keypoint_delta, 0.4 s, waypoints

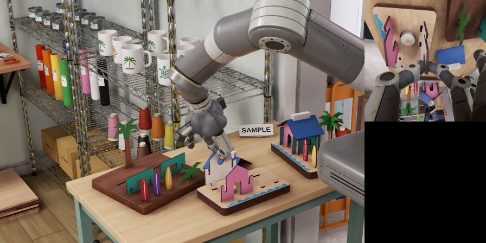R 75 706 1494, 28 91 32, -57 -11 81, 0, tips 0 -10 175, 30 98 175, 0 11 178, -30 94 176. Camera 837, -1 38 93, 100 4 0

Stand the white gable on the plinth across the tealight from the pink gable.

R502504500501500499501500499t500523487i500497502m500462476r500500500
